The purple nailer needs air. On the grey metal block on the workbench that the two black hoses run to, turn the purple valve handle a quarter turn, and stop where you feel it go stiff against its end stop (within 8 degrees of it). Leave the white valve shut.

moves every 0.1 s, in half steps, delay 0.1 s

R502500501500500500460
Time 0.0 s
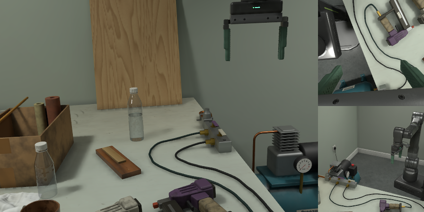C515 R552528448500600500401500516110e644467437

R502502507500500500460
R503504516500498500460
R503508533
R501516551500496500460
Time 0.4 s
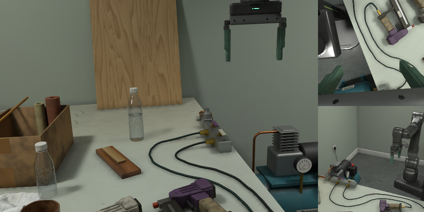C515 R552529450500600500401500516095e643467437

R501524575500496500473
R502530594500496500500
R503536605500494500500
R502538607502494501500
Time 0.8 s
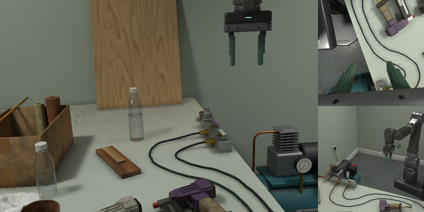C515 R552534467500600499401500513057e639467437

R502538607502496501500
R502538607502496501500
R500540606502494501500
R501540604
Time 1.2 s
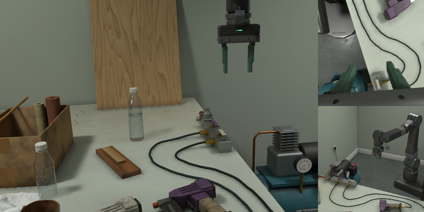C515 R551543490500600500400500509057e630467441

R501542604502496501500
R503544605500494500500
R504546603500494500500
R502546603502496501500
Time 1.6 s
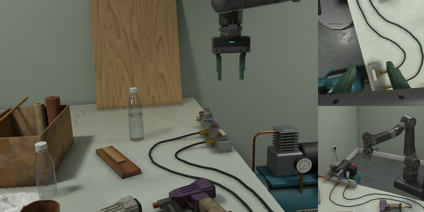C515 R551552513500600499400500505057e618470450

R500546600502496501500
R502548601502496501500
R502552601502494501500
R502554596
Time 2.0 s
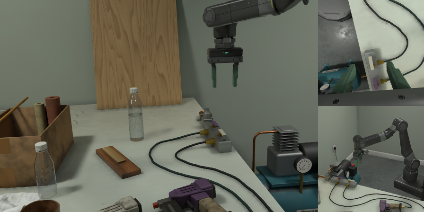C515 R551563535500600499400500502057e608475464

R501556594502496501500
R501558594502494501500
R502562590
R501566585502496501500
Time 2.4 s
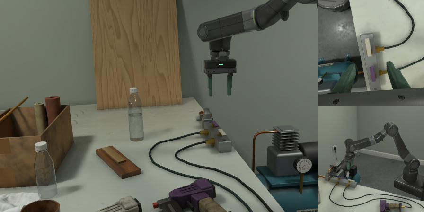C515 R551576555500600499400500498057e599485480

R502570577502494501500
R502572566
R502568547500496500500
R502558530502496501500
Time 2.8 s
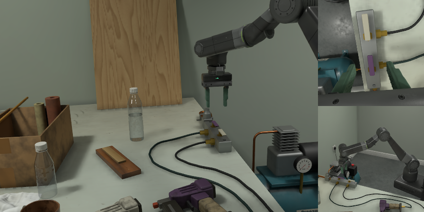C515 R550591571500600499400500495057e592497494

R501542515502496501500
R501528504
R500514500
hold
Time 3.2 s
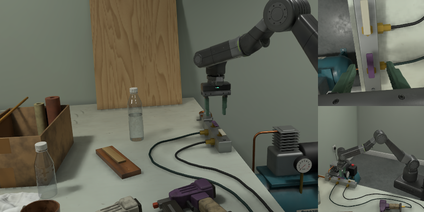C515 R550600575500600500400500492057e590503500

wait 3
R503498497
R504496495
hold
hold
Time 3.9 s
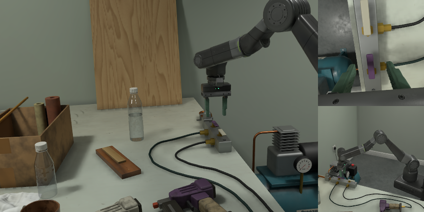C515 R551600575500600500400500492057e590503500

hold
R501508498
R503520499
R504534499
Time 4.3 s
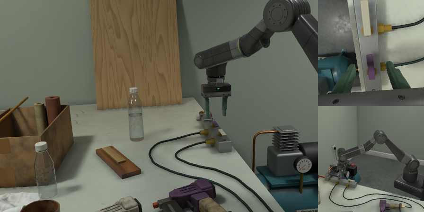C515 R551602574500600500400500492057e590503500

R504542499
R502540501
R503532499500500500460
R503522499500500500460
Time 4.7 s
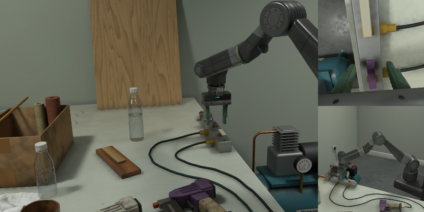C515 R551610575500600500400500492057e588506502

R501512498500500500460
R501504498500500500460
R501500496502500501470
hold
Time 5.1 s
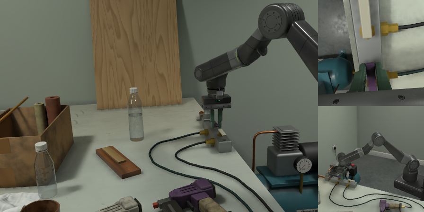C515 R551613575500600500400500492017e587508503

hold
R501498498500500500500
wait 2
R503498499500496500500
R507498498500486500500
R511498500500474500500
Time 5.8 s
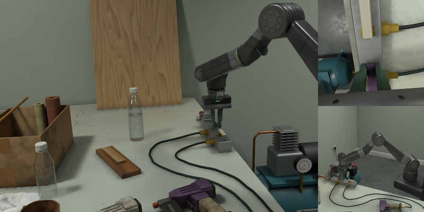C515 R551613575500600500400500492016e587508503

R515498501500466500500
R519498500500462500500
R523498502500460500500
R523498502500462500500
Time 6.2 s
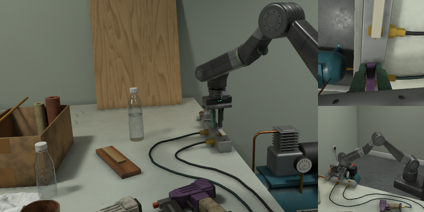C515 R552613575500600500404500472018e588507503

R524498504500462500500
R523498506501462498500
R523498506499462497500
R521498507501462498500
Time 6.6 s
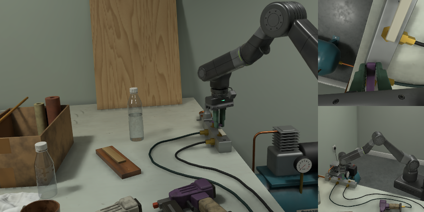C515 R554613576499600500413499451018e589507504

R520498509501462498500
R522498510501462498500
R521498512501462498500
R521498514500462500500
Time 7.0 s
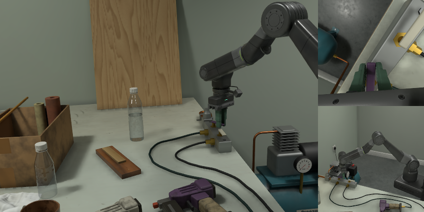C515 R556613577499600500426500432018e590507504

R519498513500464500500
R518498515501464498500
R517498517501462498500
R517498517501462498500
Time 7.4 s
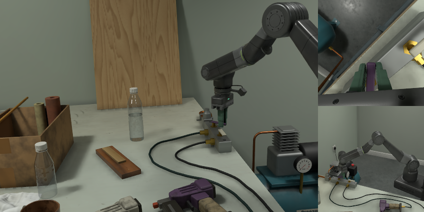C515 R558613579499600500443499418018e591507506

R515498518501462498500
R515498518501462498500
R512498519501462498500
R512498521501462498500
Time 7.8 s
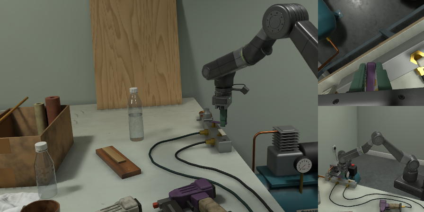C515 R560613581499600500464499407018e592508507

R512498521501462498500
R509498522500464500500
R507498522500464500500
R507498522503462499500
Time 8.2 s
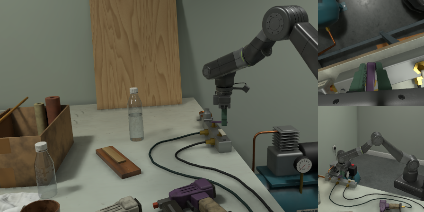C515 R561613583499600499485499401018e592510508

R505498523503462499500
R505498523503464499500
R503498522503468499500
R501498520503474499500
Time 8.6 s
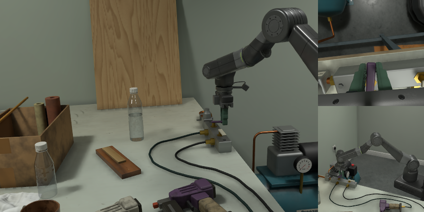C515 R561613585500600499508499400018e592511510

R501498520502480501500
R500498519502486501500
R499498521503490499500
R502500501500500500500
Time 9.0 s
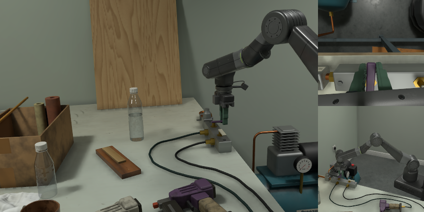C515 R561613586500600498517498402018e592513511

hold
hold
hold
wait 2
R501498498500500500500
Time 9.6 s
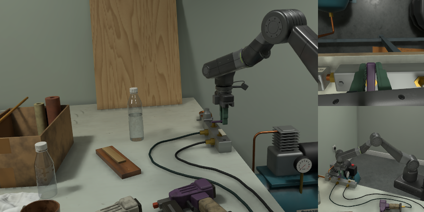C515 R561613587500600498515498401017e592512511

hold
hold
hold
R501498498500496500515
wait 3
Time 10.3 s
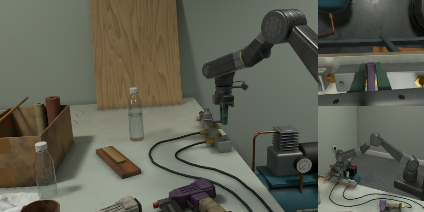C515 R561613587500600499514499401017e592512510

hold
hold
R503496497500500500540
R503486499500498500540
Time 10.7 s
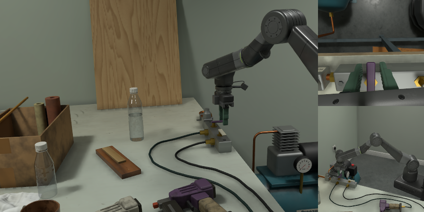C515 R561613586500600499515499401042e592512510

R503472499500496500540
R501444498500498500538
R501414498
R501402498
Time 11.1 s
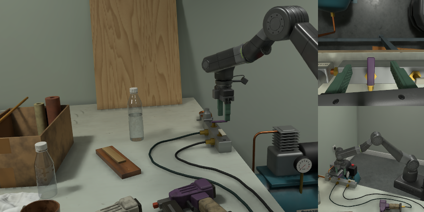C515 R561605587500600498516499401082e593510509

R503408497
R503430499
R503454499
R501478498
